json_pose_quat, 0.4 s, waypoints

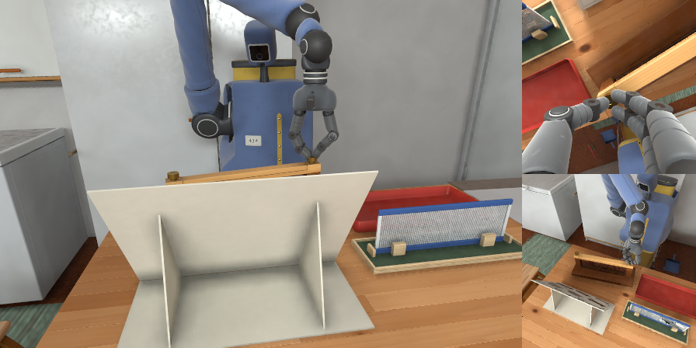R 568 123 1048, 0 0 -100, -32 -95 1, 2, tips 0 -11 174, 15 13 176, -15 15 177. Base. Camera 1411 -6 1283, -94 -1 -33, -1 100 -2
{"arm": {"position": [0.568, 0.123, 1.048], "rotation": [0.003, 0.987, -0.163, -0.002], "gripper": 0.002, "thumb": [0.000, -0.011, 0.174], "index": [0.015, 0.013, 0.176], "middle": [-0.015, 0.015, 0.177]}, "base": [0.000, 0.000, 0.000]}

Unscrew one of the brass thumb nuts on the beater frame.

{"arm": {"position": [0.565, 0.124, 1.045], "rotation": [0.001, 0.968, 0.252, -0.002], "gripper": 0.000, "thumb": [0.000, -0.001, 0.169], "index": [0.015, 0.003, 0.172], "middle": [-0.015, 0.003, 0.172]}}
